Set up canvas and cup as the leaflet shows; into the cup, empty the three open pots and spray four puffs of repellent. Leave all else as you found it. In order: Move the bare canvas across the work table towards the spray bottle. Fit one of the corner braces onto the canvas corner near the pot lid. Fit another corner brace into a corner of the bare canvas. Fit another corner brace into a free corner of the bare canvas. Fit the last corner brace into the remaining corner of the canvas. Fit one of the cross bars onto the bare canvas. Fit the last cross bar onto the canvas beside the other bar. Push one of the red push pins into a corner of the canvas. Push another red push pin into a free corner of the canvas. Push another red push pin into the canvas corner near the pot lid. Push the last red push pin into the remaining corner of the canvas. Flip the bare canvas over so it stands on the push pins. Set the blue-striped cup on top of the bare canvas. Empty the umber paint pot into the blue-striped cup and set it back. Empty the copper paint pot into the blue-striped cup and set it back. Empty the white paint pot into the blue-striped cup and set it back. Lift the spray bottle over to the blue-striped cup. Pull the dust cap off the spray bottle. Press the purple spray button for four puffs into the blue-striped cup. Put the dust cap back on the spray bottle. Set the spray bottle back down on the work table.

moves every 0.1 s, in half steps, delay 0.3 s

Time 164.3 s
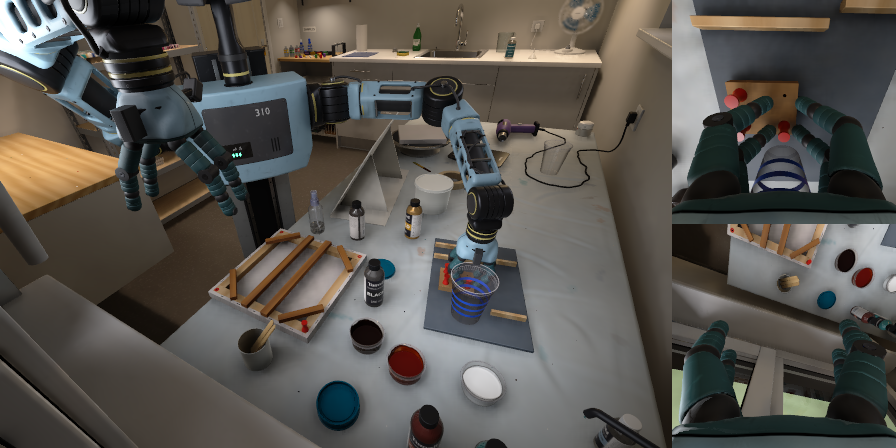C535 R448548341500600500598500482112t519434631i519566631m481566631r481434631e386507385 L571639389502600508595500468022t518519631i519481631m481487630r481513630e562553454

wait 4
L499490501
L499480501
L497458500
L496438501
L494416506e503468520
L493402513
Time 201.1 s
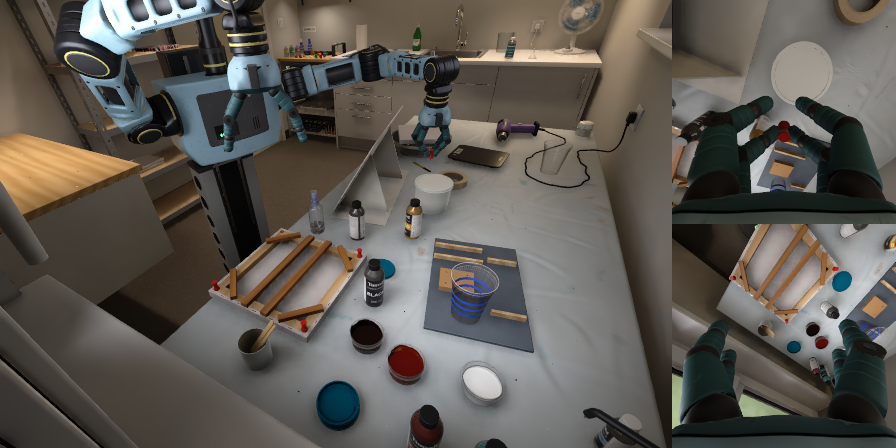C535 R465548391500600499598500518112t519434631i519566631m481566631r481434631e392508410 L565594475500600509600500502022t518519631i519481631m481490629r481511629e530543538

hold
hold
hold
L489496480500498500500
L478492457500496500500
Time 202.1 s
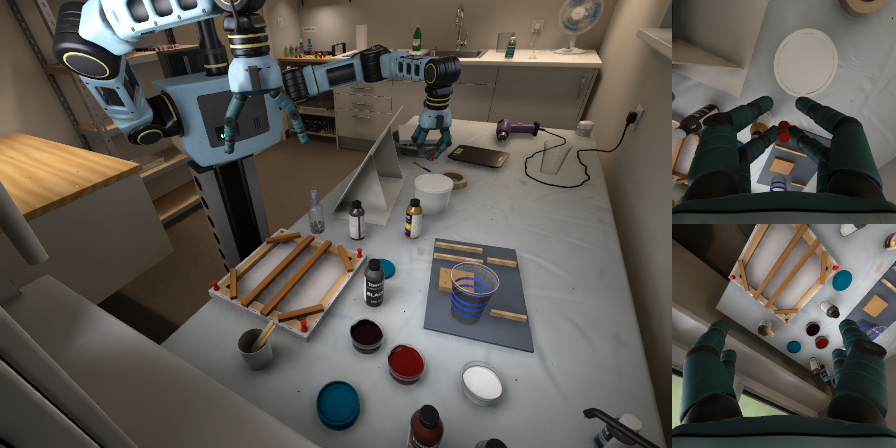C535 R465548391500600499598500518112t519434631i519566631m481566631r481434631e392508410 L562593467499600509600500505022t518519631i519481631m481490629r481511629e530542530

L411484400499488499500
L391490428
L378494455
L367498481499498501500e497492497
L363498497499498501500e497486503
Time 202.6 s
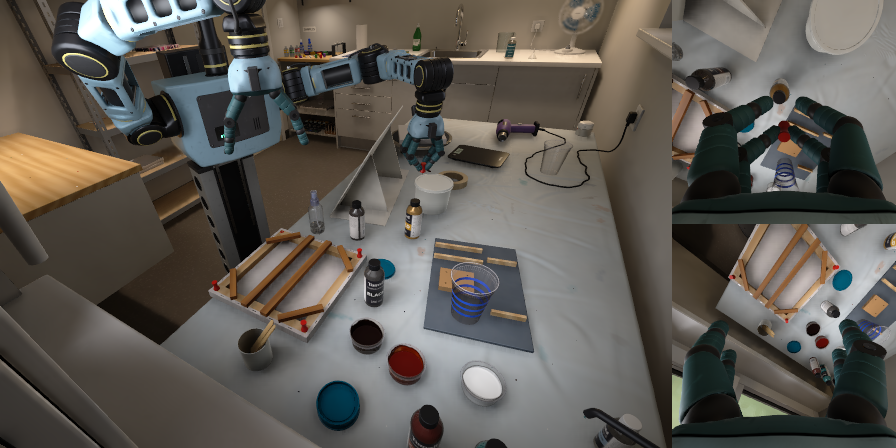C535 R465548390500600499598500518112t519434631i519566631m481566631r481434631e392508410 L549590446499600509599500513022t518519631i519481631m481490629r481511629e527540514

L360500505
L358500507
L358500507501498501500
L360500505
L361500507e485486467
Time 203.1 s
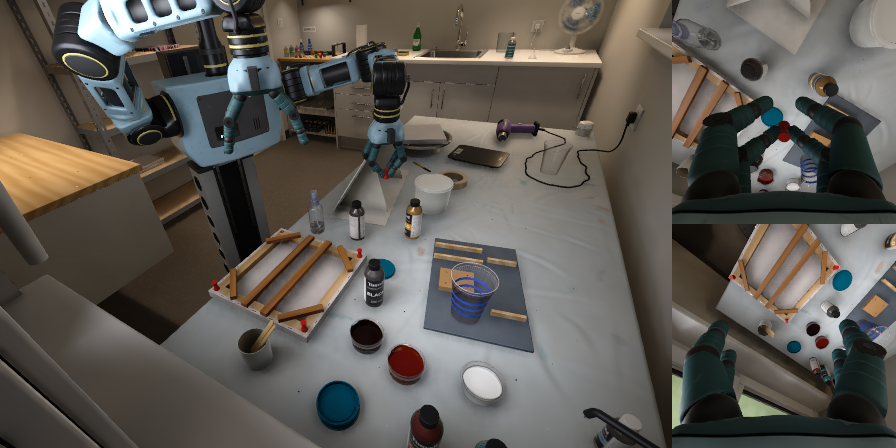C535 R465548391500600500598500518112t519434631i519566631m481566631r481434631e392508410 L523590440500600509599499516022t518519631i519481631m481490629r481511629e526537512

L361500507500498503500e481484463
L360500508e475484454
L360502508499498501500e471486450
L360508508e467490443
L364520512499498501500e464492443
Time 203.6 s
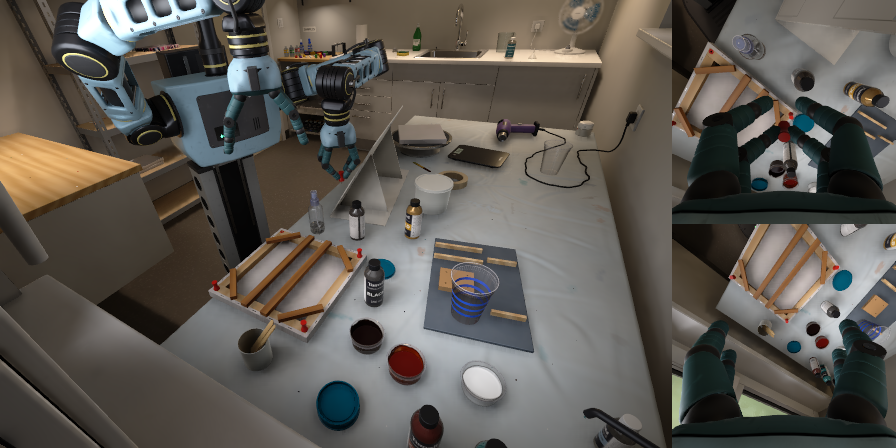C535 R465548390500600500598500518112t519434631i519566631m481566631r481434631e392508410 L491590441500600509599499517022t518519631i519481631m481490629r481511629e522534505

L378544521500496503500e468504447
L396572528e475516454
L422596537500494503500
L440612542500494503500
L453622543499494501500
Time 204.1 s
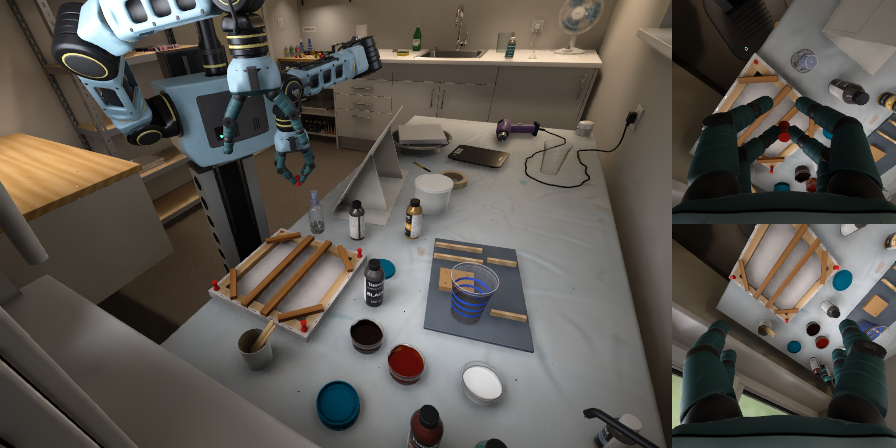C535 R465548390500600500598500518112t519434631i519566631m481566631r481434631e392508410 L466593443500600508598499518022t518519631i519481631m481490629r481511629e516532496

L458622543499494501500
L461612541500494500500e489546472
L466596536e489540474
L474574528500496500500e488530479
L481552521
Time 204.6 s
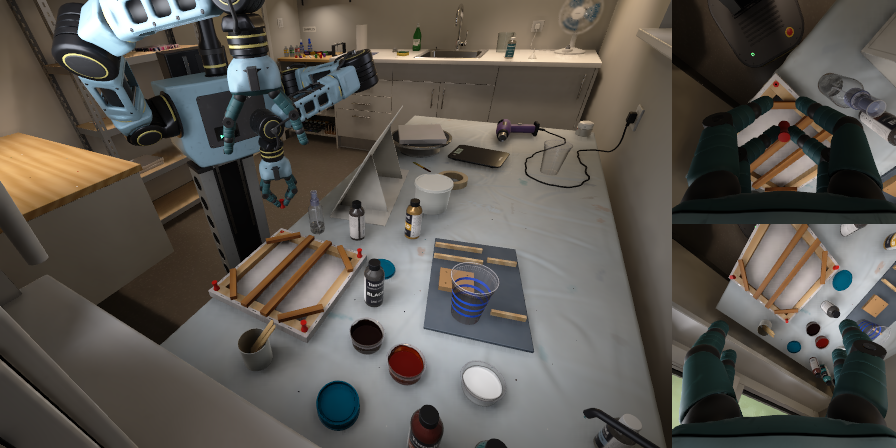C535 R465548390500600500598500518112t519434631i519566631m481566631r481434631e392508410 L453616450499600509597499523022t518519631i519481631m481490629r481511629e513540489

L490530513499498501500
hold
hold
hold
hold
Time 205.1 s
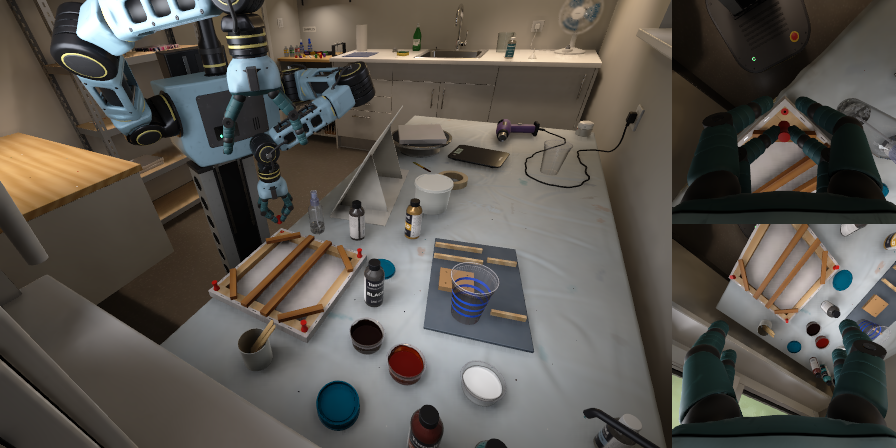C535 R465548390500600500598500518112t519434631i519566631m481566631r481434631e392508410 L448632456498600509597499525022t518519631i519481631m481490629r481511629e511547484

hold
L501500501
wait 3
L500504506490500498500
L500510508482500496500
L501510510479500495500
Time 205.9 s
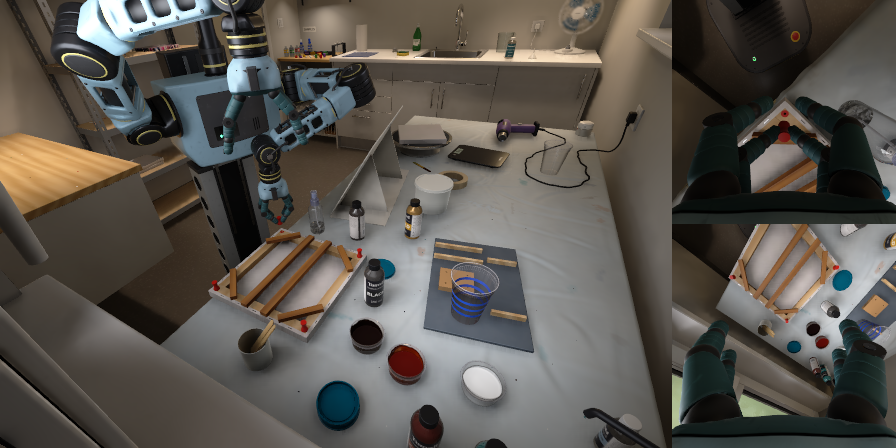C535 R465548390500600500598500518112t519434631i519566631m481566631r481434631e392508410 L448632456498600509597500525022t518519631i519481631m481490629r481511629e511547485

L500510508482500496500
L500510506
L499516504
L500518503
L499520501
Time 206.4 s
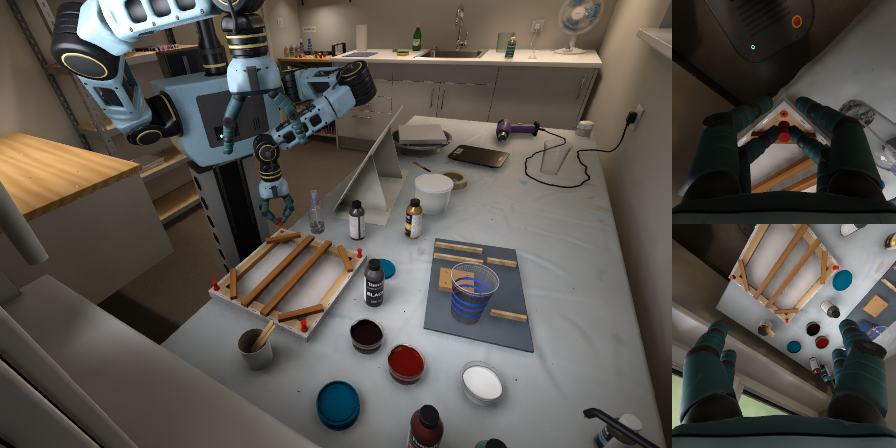C535 R465548390500600500598500518112t519434631i519566631m481566631r481434631e392508410 L448634457500600498597500526022t518519631i519481631m481490629r481511629e512546485

L499516501
L499516501
L500512503
L500512503
hold
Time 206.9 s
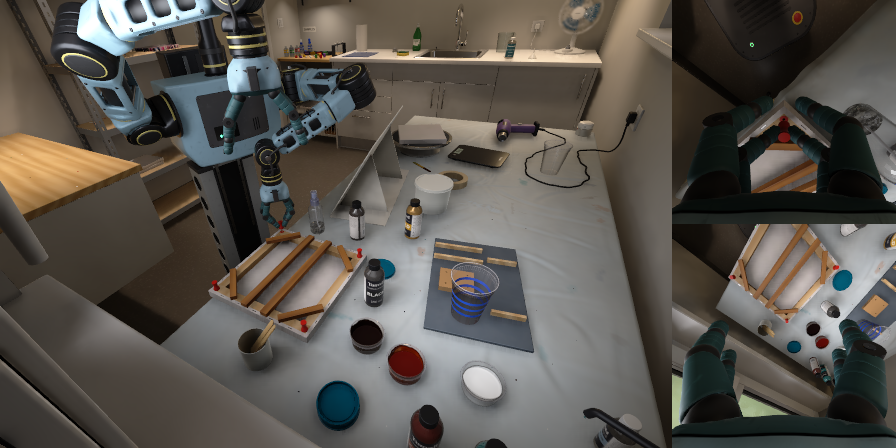C535 R465548390500600500598500518112t519434631i519566631m481566631r481434631e392508410 L448637457501600497597500525022t518519631i519481631m481490629r481511629e511548485

hold
L500504500
hold
hold
hold
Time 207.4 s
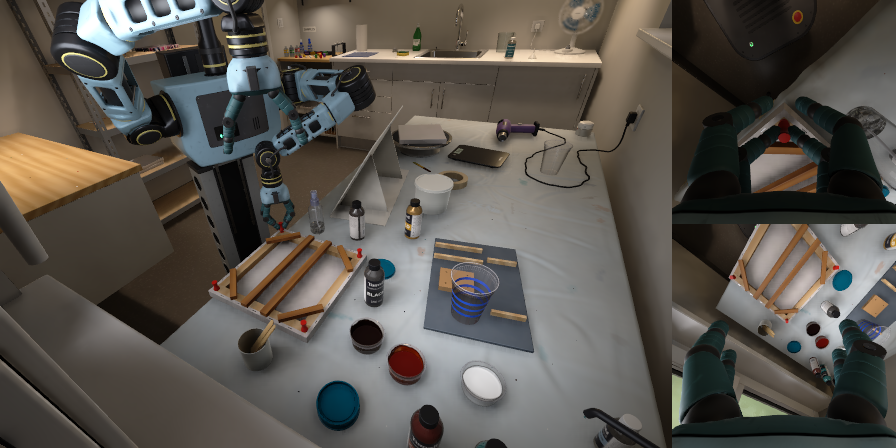C535 R465548391500600499598500518112t519434631i519566631m481566631r481434631e392508410 L448639457501600496597500525022t518519631i519481631m481490629r481510629e511549484

L500508503
L500514503
L500518503
L501522501
L501526501
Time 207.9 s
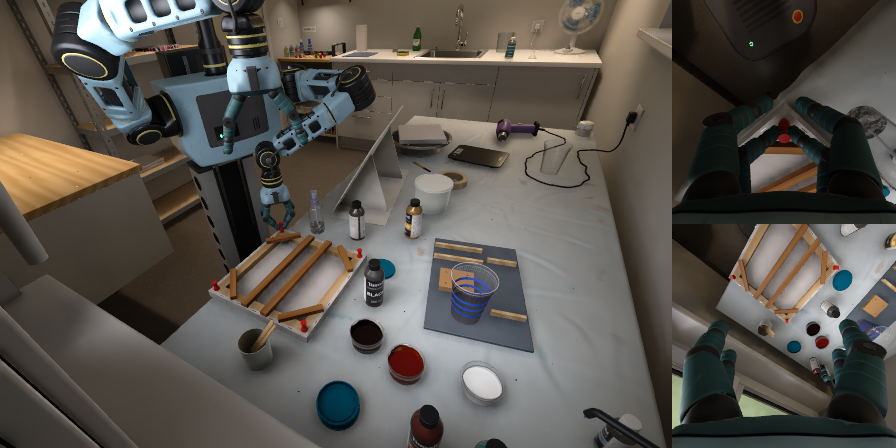C535 R465548391500600500598500518112t519434631i519566631m481566631r481434631e392508410 L448639457501600496597500525022t518519631i519481631m481490629r481510629e511549484

L501530501
hold
hold
hold
hold
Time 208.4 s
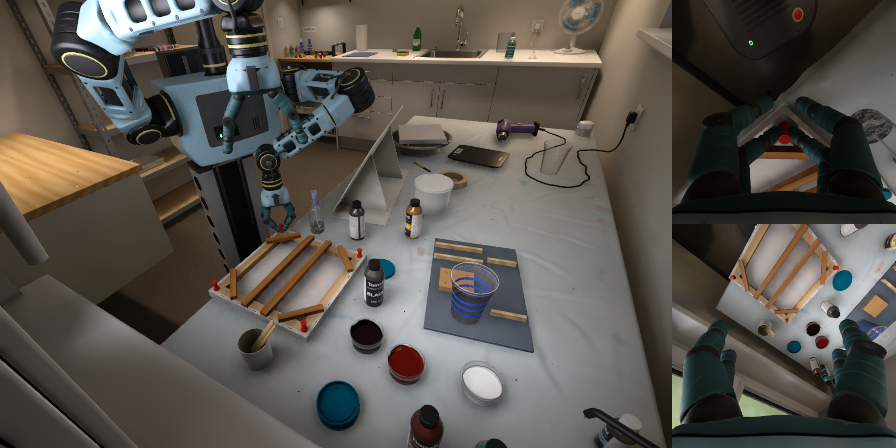C535 R465548391500600499598500518112t519434631i519566631m481566631r481434631e392508410 L448641457501600495597500525022t518519631i519481631m481491628r481510629e511551484

L501510504
L501500504
L500492503e501492501
L499486504e501484501
L499486504e501486501
hold
